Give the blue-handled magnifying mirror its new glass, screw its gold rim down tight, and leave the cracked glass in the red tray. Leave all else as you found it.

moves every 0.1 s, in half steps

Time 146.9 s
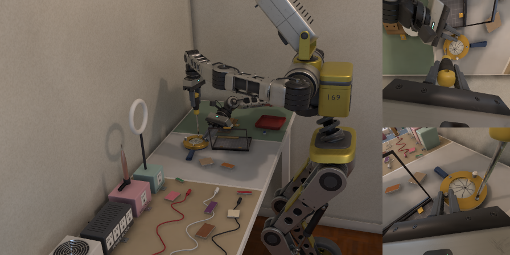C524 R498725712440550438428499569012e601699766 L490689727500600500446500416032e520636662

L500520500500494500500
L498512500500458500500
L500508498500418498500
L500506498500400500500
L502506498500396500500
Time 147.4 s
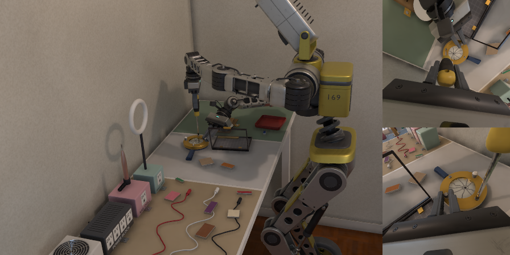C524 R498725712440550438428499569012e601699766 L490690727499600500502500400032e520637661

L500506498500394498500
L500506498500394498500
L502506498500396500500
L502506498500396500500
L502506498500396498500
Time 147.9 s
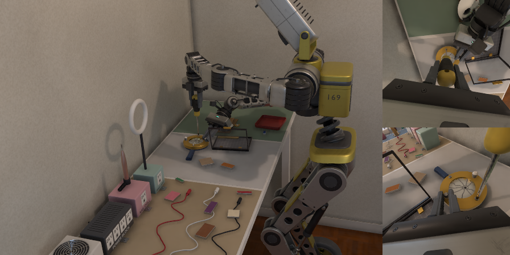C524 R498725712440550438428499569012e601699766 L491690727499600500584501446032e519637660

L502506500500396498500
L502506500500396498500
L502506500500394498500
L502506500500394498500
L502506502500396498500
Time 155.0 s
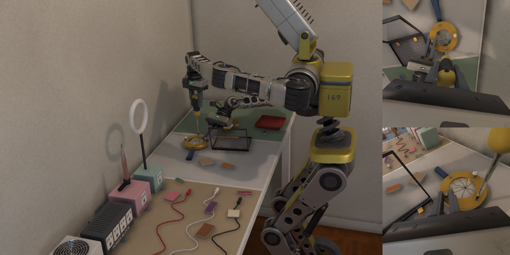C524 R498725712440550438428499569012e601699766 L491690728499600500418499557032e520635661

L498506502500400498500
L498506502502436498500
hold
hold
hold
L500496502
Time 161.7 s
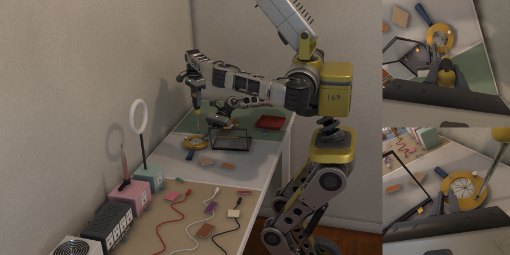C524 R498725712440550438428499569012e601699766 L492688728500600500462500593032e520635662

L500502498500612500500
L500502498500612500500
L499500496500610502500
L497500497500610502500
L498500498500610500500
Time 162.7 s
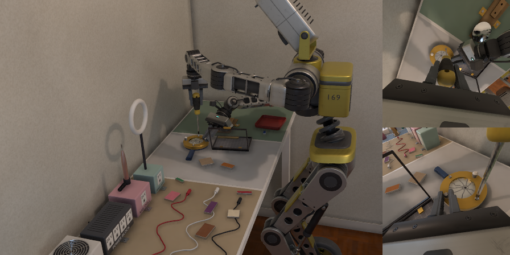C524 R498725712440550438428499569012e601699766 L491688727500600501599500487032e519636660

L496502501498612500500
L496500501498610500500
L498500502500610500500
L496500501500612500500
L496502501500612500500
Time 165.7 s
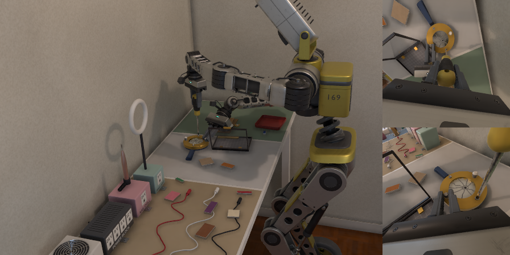C524 R498725712440550438428499569012e601699766 L491690728499600500438499578032e520636661

L498506502500394498500
L498506502502400498500
L500506500502436498500
hold
L500506502500494498500
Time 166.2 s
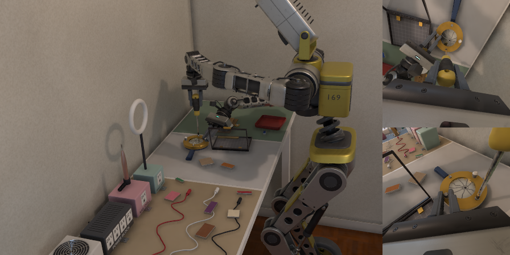C524 R498725712440550438428499569012e601699766 L491690728499600500403499523032e520636662

hold
hold
L500496500
L500488500502508498500
L502488500500546498500
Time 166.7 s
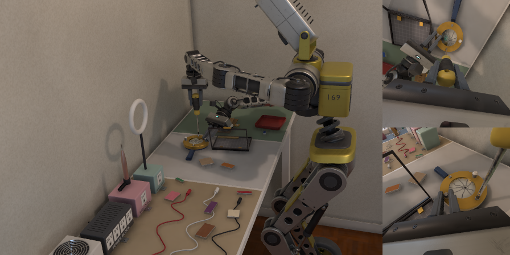C524 R498725712440550438428499569012e601699766 L491688728500600500403500525032e521635662

L502496500500586500500
L502500502500606502500
L500500500500610500500
L500500500500610500500
L502502500500610500500
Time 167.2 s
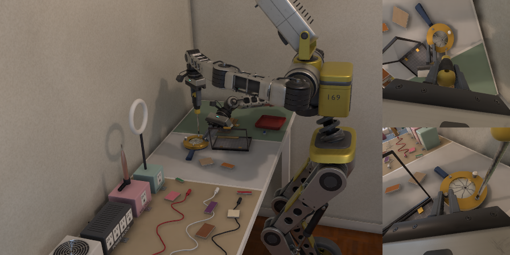C524 R498725712440550438428499569012e601699766 L492688728500600500462500593032e520635662

L500502498500612500500
L500500498500612500500
L499500496500610500500
L497500497500610500500
L498502498500612500500
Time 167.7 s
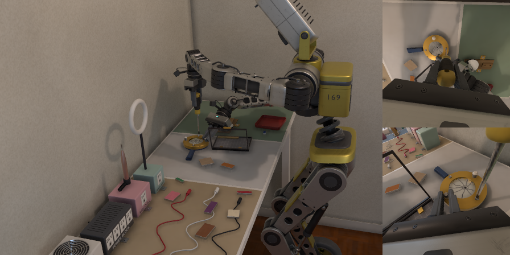C524 R498725712440550438428499569012e601699766 L492688727500600500553500585032e519635660

L498502498500612500500
L498500498500610500500
L498500498500610500500
L498502500500612500500
L496502501500612500500
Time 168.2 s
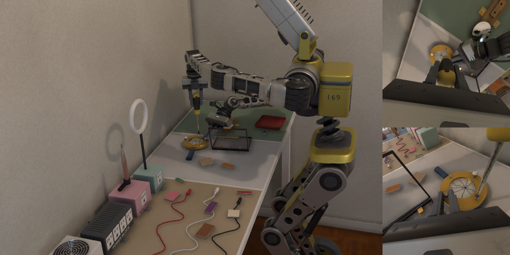C524 R498725712440550438428499569012e601699766 L491688726500600500599500487032e519636660

L496500501500610500500
L496500501500610500500
L496500501500610500500
L497502503500612500500
L498502502500612500500
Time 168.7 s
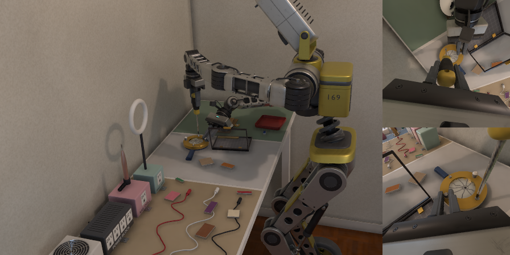C524 R498725712440550438428499569012e601699766 L490688727500600500538500408032e519636661

L498502502500606500500
L498508502500578500500
L498514502500538500500
L500512500500478500500
L500506498500424500500
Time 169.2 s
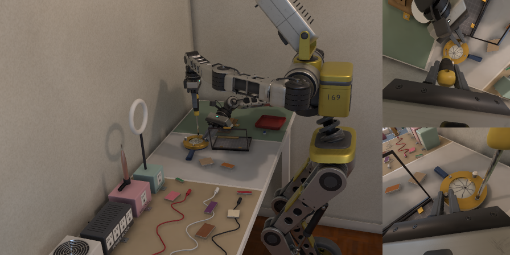C524 R498725712440550438428499569012e601699766 L490690727500600500491500400032e520637661

L500504498500400500500
L500506498500394498500
L502506498500394498500
L502504498500394500500
L502504498500394498500
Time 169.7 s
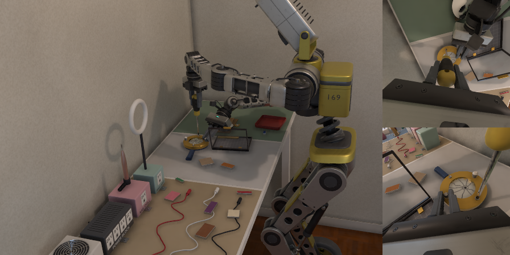C524 R498725712440550438428499569012e601699766 L491690727499600501576501435032e519637660

L502506500500392498500
L502506500500392498500
L504504499500394498500
L502504500500394498500
L502506502500394498500
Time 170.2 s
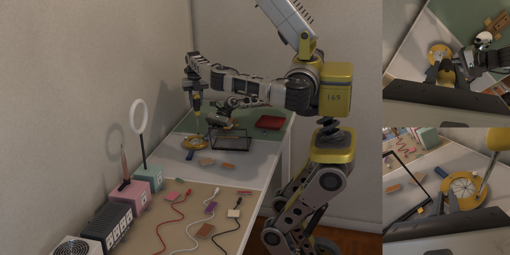C524 R498725712440550438428499569012e601699766 L491690727499600501596501528032e518636659

L502506502500394498500
L502504502500394498500
L502506502499394496500
L501506504499392496500
L503506503500392498500
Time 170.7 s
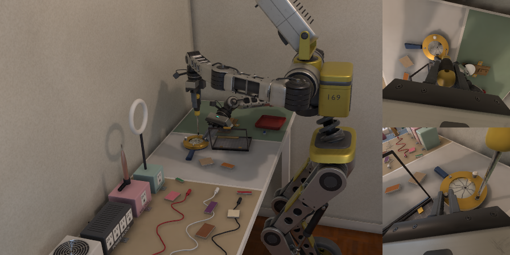C524 R498725712440550438428499569012e601699766 L491689727499600500530500595032e519636661

L502504502500394498500
L500504502502394498500
L498506502501394496500
L498506502502394498500
L498506502502394498500
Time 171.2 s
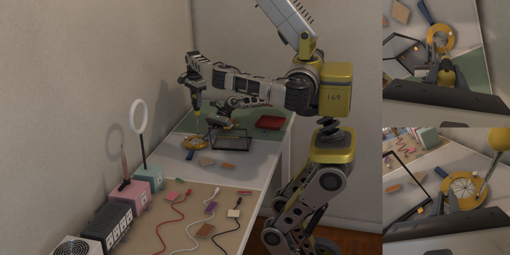C524 R498725712440550438428499569012e601699766 L491689728499600500445499584032e520636662

L498504502502394498500
L498506502500400498500
L498506502500438498500
L500506502502476498500
hold
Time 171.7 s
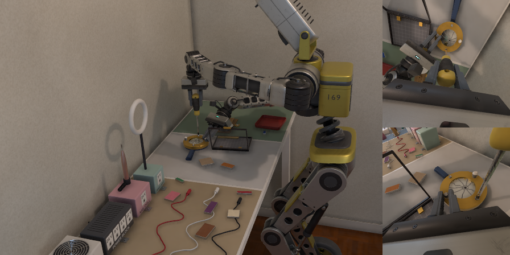C524 R498725712440550438428499569012e601699766 L491689728499600500403500523032e521636662

hold
L500496502
L500488502500508498500
L502488502500546498500
L500494500500586500500
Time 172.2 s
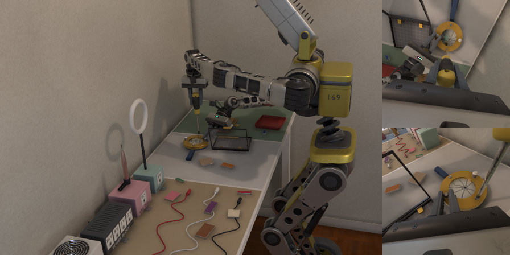C524 R498725712440550438428499569012e601699766 L491688728500600500407500536032e521635663

L500500498500606500500
L500502498500610500500
L502502498500612500500
L502500500500612500500
L500500500500610500500
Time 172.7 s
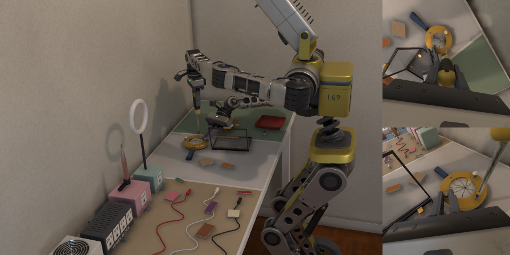C524 R498725712440550438428499569012e601699766 L492688727500600500483500599032e520635661

L500502498500610500500
L499502496500612500500
L500500498500612500500
L498500498500610500500
L498500498500610500500
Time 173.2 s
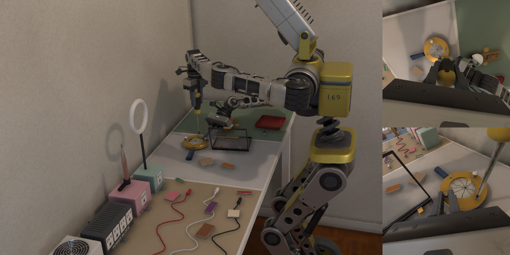C524 R498725712440550438428499569012e601699766 L492688727500600500576500565032e519635660

L496500499500610500500
L496500499500612500500
L498502498500612500500
L498502498500610500500
L496500501500610500500
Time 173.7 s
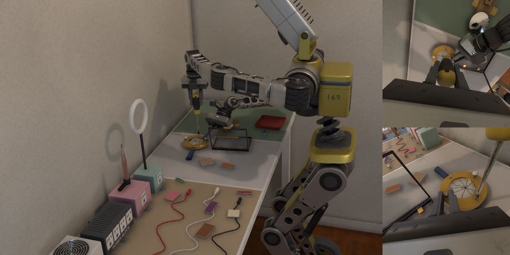C524 R498725712440550438428499569012e601699766 L491688726500600501594500467032e519636660

L497500503498610500500
L498502502498612500500
L497502503500612500500
L497500503500610500500
L498502502500606500500
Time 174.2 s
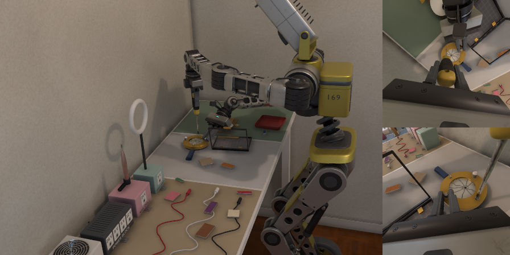C524 R498725712440550438428499569012e601699766 L490688727500600500519500402032e520636661

L498508502500578500500
L498516500500538500500
L500512500500478500500
L500504498500424500500
L500504498500396498500
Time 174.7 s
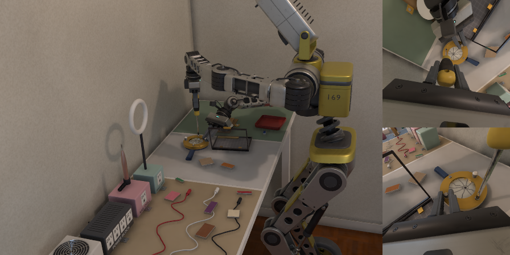C524 R498725712440550438428499569012e601699766 L490689727499600501509501400032e519637661

L500504498500390498500
L502504498500392498500
L502504498500392498500
L502504498500390498500
L504504499498390498500
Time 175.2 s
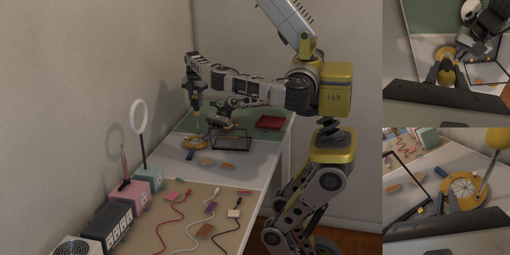C524 R498725712440550438428499569012e601699766 L491689727500600501589501454032e519637660

L504504499498392498500
L504504499500392498500
L502504500500390498500
L502504502500390498500
L503504503500392498500
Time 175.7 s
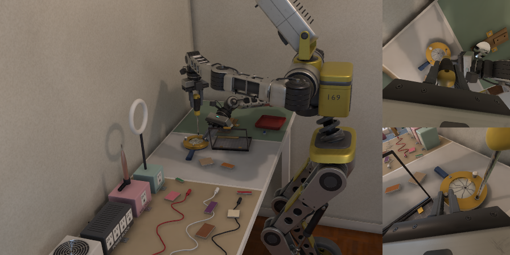C524 R498725712440550438428499569012e601699766 L491689727499600501586500551032e519636660

L502504502500392498500
L502504502500392498500
L501504504500392498500
L501504504500390498500
L501504504500390498500
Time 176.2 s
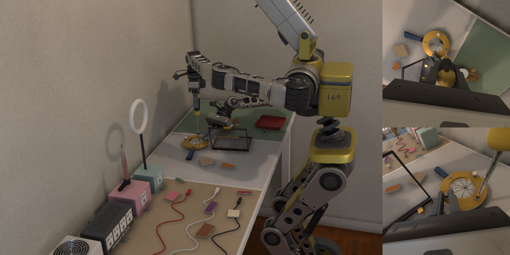C524 R498725712440550438428499569012e601699766 L491689727499600500504500600032e520636661

L500504502502392498500
L500504502502398498500
L500504502500436498500
L500504502500476498500
hold
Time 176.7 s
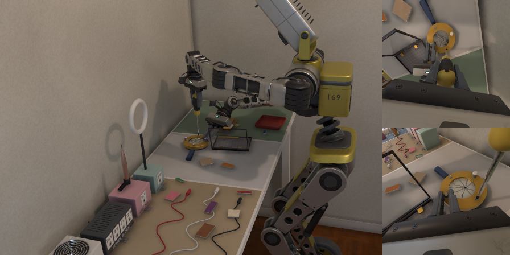C524 R498725712440550438428499569012e601699766 L491689728499600500440500580032e520636662

hold
L500488500500506498500
L500474500500518498500
L499470496500552500500
L496476491500586500500
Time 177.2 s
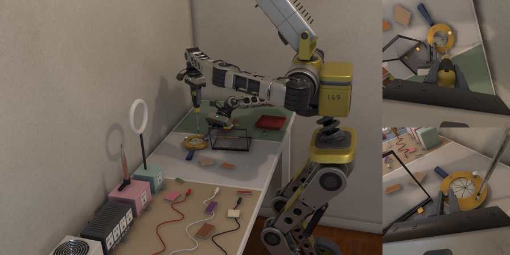C524 R498725712440550438428499569012e601699766 L491685727500600500457500590032e520634661

L493482485500600500500
L494486481500604500500
L493488479500606500500
L492490481500606500500
L492492481500606500500
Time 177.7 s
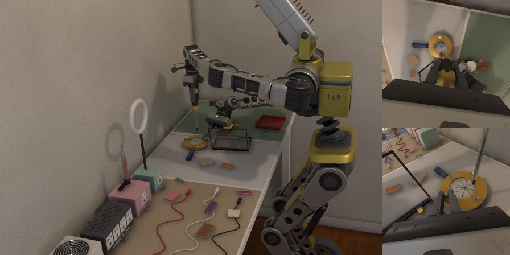C524 R498725712440550438428499569012e601699766 L490681722500600500550500586032e516632656

L493494479500606500500
L493496479498604500500
L493498479498604500500
L493498479500606500500
L493498479500606498500
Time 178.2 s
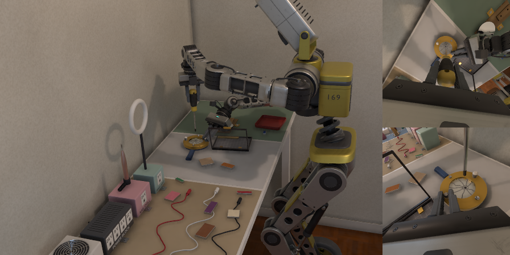C524 R498725712440550438428499569012e601699766 L488680716499600500600501505032e513631649

L493500479500606498500
L493500479500606500500
L491502479500606500500
L491502479500606500500
L493504479498606500500
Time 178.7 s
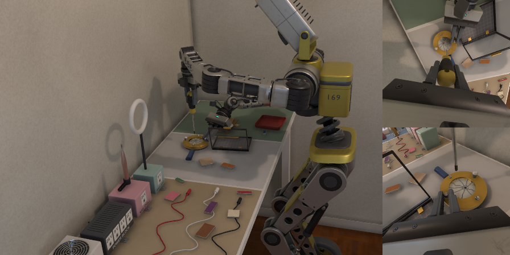C524 R498725712440550438428499569012e601699766 L486680711500600501558500419032e510632643

L494506481498604500500
L494508483500604500500
L494508483500604500500
L495512485500596500500
L496514489500584500500
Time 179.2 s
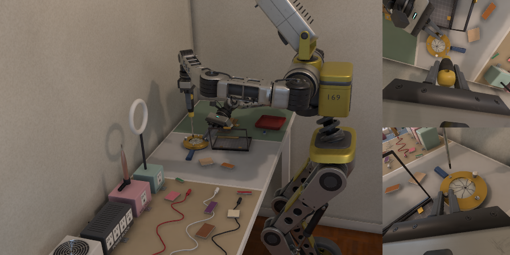C524 R498725712440550438428499569012e601699766 L485682706500600501467500406032e508634638

L497512495498560500500
L498508498498536500500
L498506500500518500500
hold
hold
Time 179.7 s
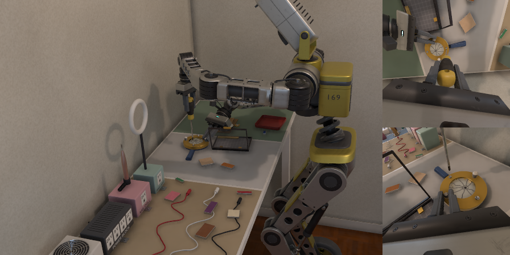C524 R498725712440550438428499569012e601699766 L484684705500600500439500421032e508635637

hold
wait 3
L500510500
L500518500
L500522498
L500522498
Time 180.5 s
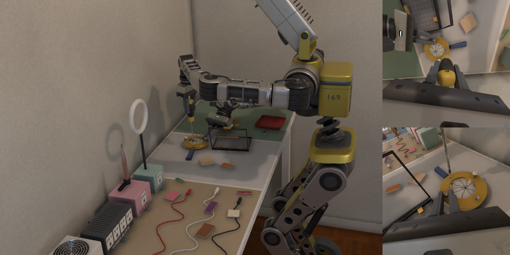C524 R498725712440550438428499569012e601699766 L485687705500600500439500421032e508637636

L500522498
L498520500500492498500
L498512500500456498500
L500510500500418500500
L500508498500402500500
